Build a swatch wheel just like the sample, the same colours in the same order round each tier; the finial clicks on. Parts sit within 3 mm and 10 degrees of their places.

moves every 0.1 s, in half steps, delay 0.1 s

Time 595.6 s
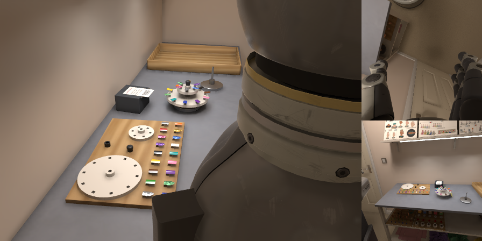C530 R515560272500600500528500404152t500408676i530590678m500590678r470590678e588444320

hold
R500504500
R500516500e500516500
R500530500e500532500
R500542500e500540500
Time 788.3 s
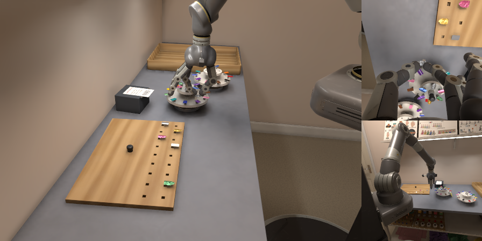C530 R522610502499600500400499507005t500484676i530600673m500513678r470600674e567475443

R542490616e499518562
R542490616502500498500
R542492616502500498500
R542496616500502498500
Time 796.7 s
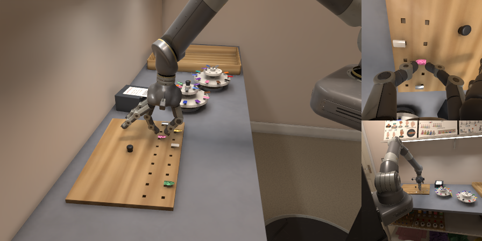C530 R487632459492600500401492507015t500480676i530625656m500518678r470624657e552493421

R500510500t500505500m500495500
Rt500505500m500495500
R500502500t500505500m500495500
Rt500505500m500495500
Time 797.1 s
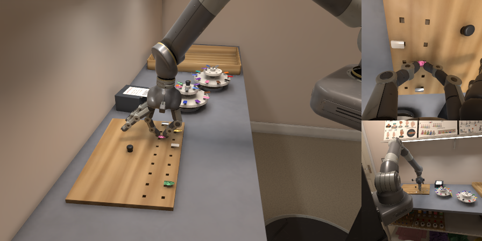C530 R487634459492600500401492507006t500484676i530625656m500513678r470624657e551495421

Rt500501500m500499500
Rt500503498i500497503m500494497r500498502
Rt500505498i500494505m500492496r500493506
Ri500493506r500493506
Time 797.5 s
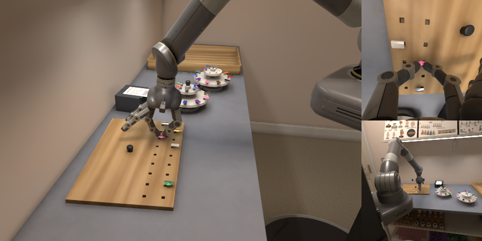C530 R487634459491600500401491507005t500484676i530622659m500513678r470622659e551495421

Rt500505498i500492506r500492506
R500496500i500492506r500492506
R502488500i500492506r500492506
R502470504i500492505r500492505
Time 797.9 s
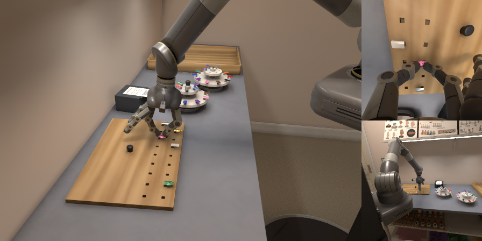C530 R487633459492600500401492507005t500484676i530613666m500513678r470613667e551494421

R507450512i500492505r500492505
R520436541i500492505r500494504
R538434572500500498500i500493504r500494504
R549444596500502496500e522466541
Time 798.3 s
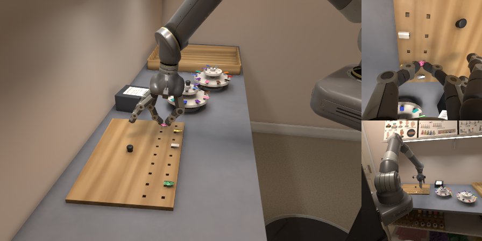C530 R491620468492600501401492507005t500485676i530603672m500513678r470604672e557485425

R553460606500502494500i500496502r500498501e516478547
R553472610e513486557
R556474613500500496500e515488559
R557474611500500496500e513492559
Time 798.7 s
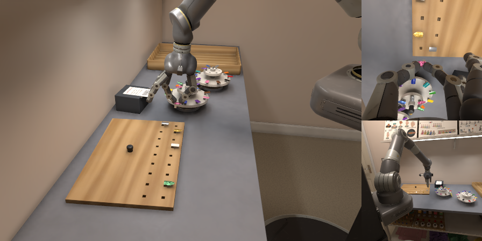C530 R504613492495600500400495508005t500485676i530600674m500513678r470602673e560481437

R557474611500500496500e513496559
R555474611500500496500e513500559
R557476611500500496500e513504559
R557476611500500496500e513506559
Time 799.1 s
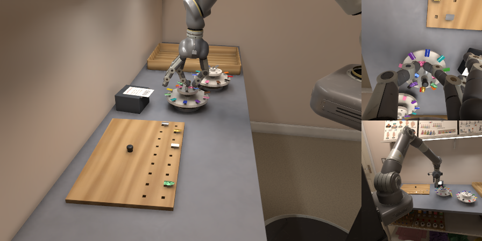C530 R515608514497600500400497507005t500485676i530600674m500513678r470602673e563480448

R555476611502500496500e515510561
R555480611502500496500e515516563
R557484611500500496500e513522567
R558492613e511530570
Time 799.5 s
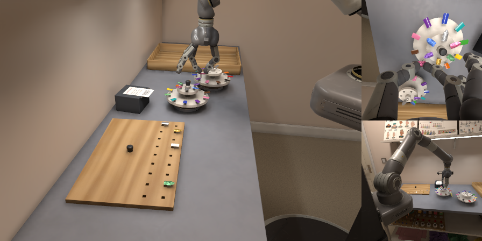C530 R529602542500600500400500507005t500485676i530600674m500513678r470602673e567484466

R558498613500500498500
R557506611502502496500
R557512611502502496500
R555518609
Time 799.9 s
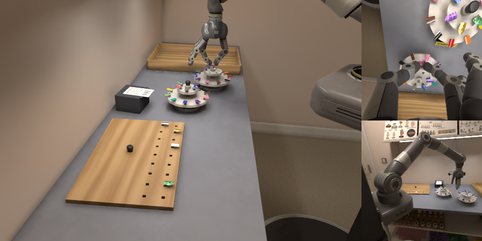C530 R541603564503600500400503508005t500485676i530600674m500513678r470602673e569491478

R553520604500500498500
R542516582
R527510555
R513504525
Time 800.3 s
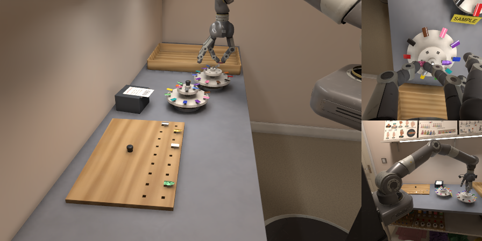C530 R551607585504600499400504508005t500485676i530600674m500513678r470602673e575504496

hold
R500500500502500500500
hold
R500502500502498500500
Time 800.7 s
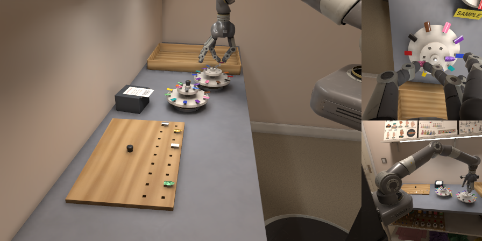C530 R552607587504600500400504508005t500485676i530600674m500513678r470602673e577506498

R500512500500494500500e492508498
R500524498500490500500
R498526498
R500520498
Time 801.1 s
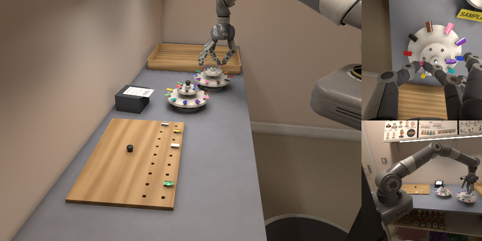C530 R552611587504600500400504503005t500485676i530600674m500513678r470602673e576508498

R500514500
R500512500
R500510500
R500510500
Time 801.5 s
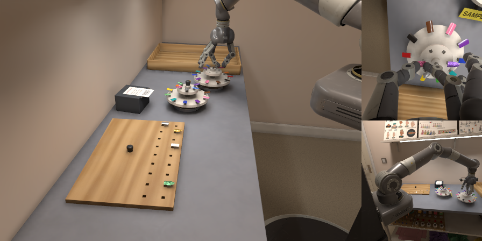C530 R552614587504600500400504503005t500484676i530600674m500513678r470602673e575509498

hold
hold
hold
R500500502500492500500
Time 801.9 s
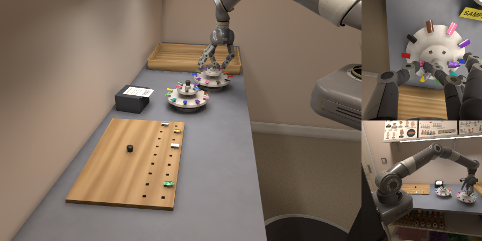C530 R552615587504600500400504503005t500485676i530600674m500513678r470602673e575510498

R500500506500482500500
R500500510500470500500
R499500514500458500500
R497500516500446500500
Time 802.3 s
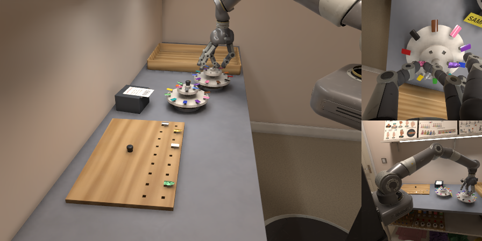C530 R552615589504600501402504480005t500485676i530600674m500513678r470602673e577510500

R493500518500438500500
R491500518500438500500
R489500519500438500500
R489500515500444500500
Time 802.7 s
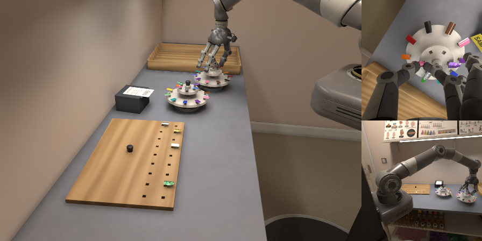C530 R550615593504600503423504437005t500485676i530600674m500513678r470602673e581513504

R488498511500454500500
R492500508500466500500
R494500504500478500500i500501500r500499500
R498500502500490500500t500502499i500507497m500495498r500505497
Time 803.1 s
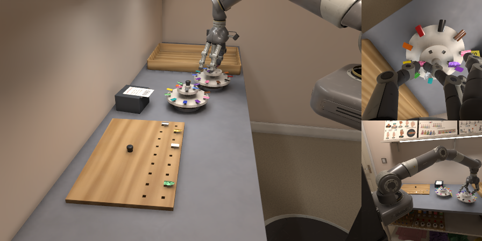C530 R548615595503600503443504418005t500485676i530600674m500513678r470602673e583515506

Rt500498499i500516490m500501499r500515490
Rt500496500i500520486m500505500r500519486
Rt500495500i500518486r500516489
Ri500511491r500511492
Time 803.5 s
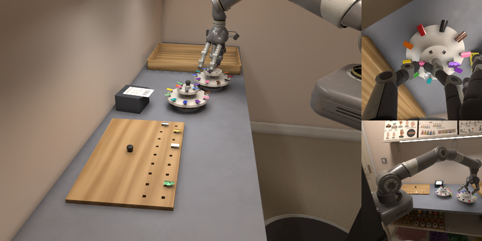C530 R548615595503600503444504417010t500482676i530617663m500515678r470617663e583515506

Rt500498500
hold
hold
hold
R498478494r500502498
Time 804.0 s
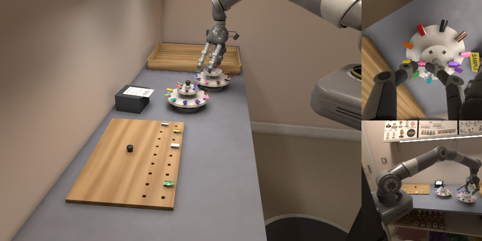C530 R548615595503600503444504417015t500480676i530624657m500518678r470623659e583515506

R495458484500502500500e491466478
R488454453500508500500
R478466419498512500500
R471484393498516502500
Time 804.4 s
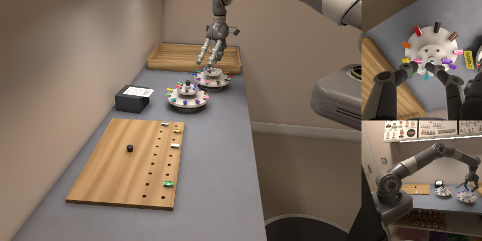C530 R546607588502600503440504420015t500480676i530625657m500518678r470623659e580502498

R468502381498518502500r500503497
R466512377498518500500
R466516377496520500500e472454427
R468518377496520500500e474460427
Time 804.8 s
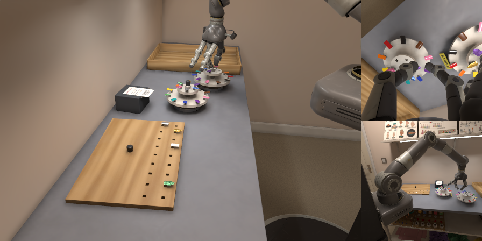C530 R539608561501600502430502429015t500480676i530625657m500518678r470623659e574488481

R468516379498518500500e481464431
R468516377496518502500e483468433
R468516377496518502500
R468516377498518500500
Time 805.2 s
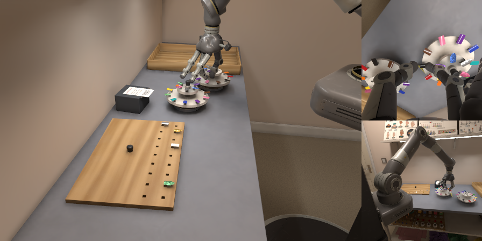C530 R532612534500600501420500440015t500480676i530625657m500518678r470622659e570480465

R466516378498518500500
R466516378498518502500
R468516379498518502500
R468516379496518502500e489492430
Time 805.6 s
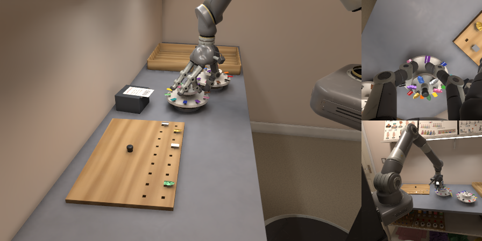C530 R524616506499600500412499452015t500480676i530625657m500518678r470622659e568476450

R466516378496518502500
R468516377498518502500
R470516379498518502500
R468516377498518502500
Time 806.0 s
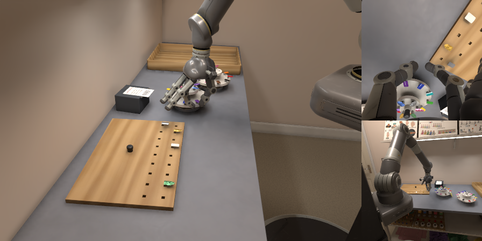C530 R518619482497600499407497464015t500480676i530625657m500518678r470622659e566475438

R466516378500518502500e490506422
R468518379500518502500e492510418
R468518377498518502500e496514422
R468516377498518504500e500516422
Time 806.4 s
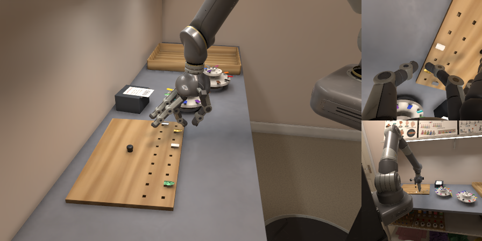C530 R510623451496600499402496480015t500480676i530625657m500518678r470622659e564477417

R468514379498518504500
R468514377500518502500
R466514378500518502500
R468512381498518504500
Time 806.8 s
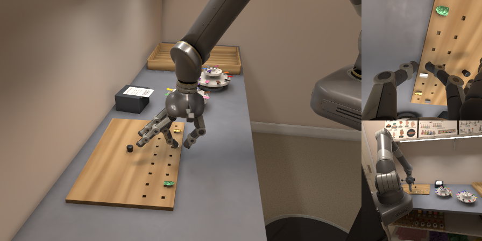C530 R503626428494600500400494493015t500480676i530625657m500518678r470622659e565481403

R471510389498518504500e514530425
R478508413500514502500
R485506439500508502500
R493502472
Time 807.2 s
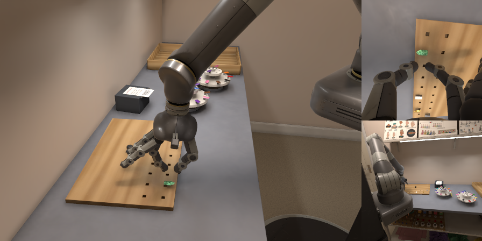C530 R497629404492600501400492506015t500480676i530625657m500518678r470622659e567488386

hold
hold
R500500500
R500502500
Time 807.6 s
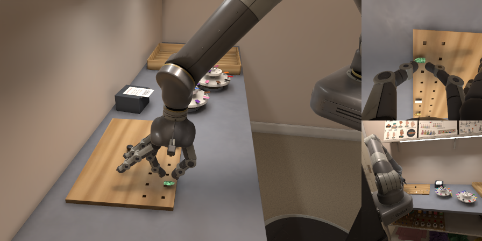C530 R496629400491600501401491507015t500480676i530625657m500518678r470622659e568488384

R500512500
R498522500
R498524500
R500518500t500504500m500495500r500502498
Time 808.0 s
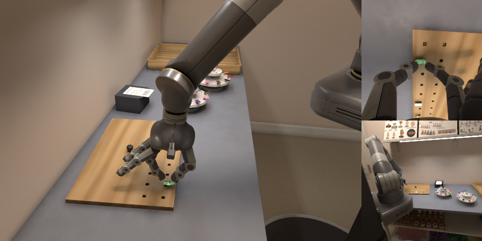C530 R495633400492600501401492507015t500480676i530625657m500518678r470622659e566491384

R500510500t500505500m500494500
Rt500505500m500494500
Rt500505500m500494500r500503497
Rt500500499m500494500
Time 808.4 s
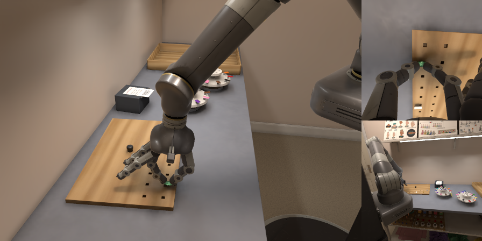C530 R495634400491600501401491507005t500484676i530625657m500512679r470621660e565492384

R500502502t500502499m500496498
Rt500505498i500495504m500492496r500501499
Ri500493506r500496503
Ri500493506r500494505
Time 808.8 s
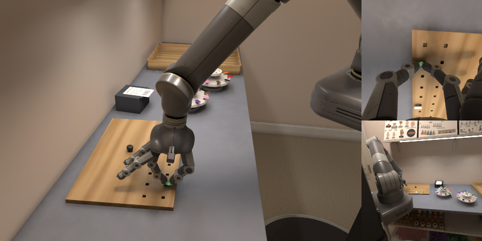C530 R495634400491600501401491507005t500483676i530622659m500511678r470620661e565492384

Ri500492506r500495504
R502496500i500492506r500497502
R502488502i500492506
R502470504i500492505r500498501
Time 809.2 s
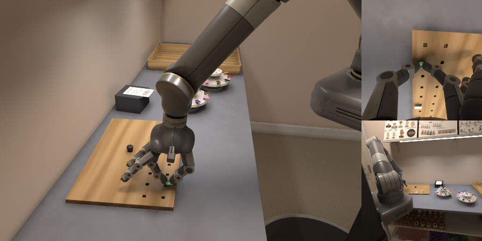C530 R495633400491600500401491507005t500484676i530612667m500512679r470612667e566491385

R503452514i500492505r500496502
R512442543r500495503
R524444573500500498500i500494503r500494503e518454535
R529456599500502496500r500494503e508460548
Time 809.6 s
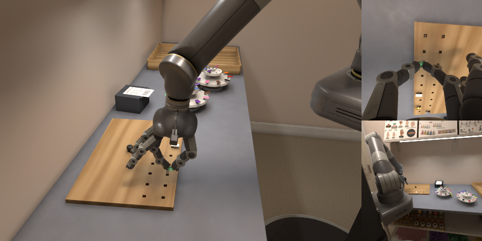C530 R497623406491600501401491507005t500484676i530605672m500512679r470608670e569484387

R534472613i500496502r500495503e499468560
R534484618500500496500r500496502e495474564
R536486616e493478564
R536488616500500496500e495482562
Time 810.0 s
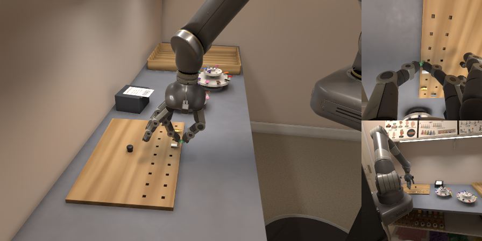C530 R505617431493600500401493508005t500484676i530600674m500512679r470601673e570476400

R536488618e495486562
R536488620
R536486618500500498500
R536488616502500496500
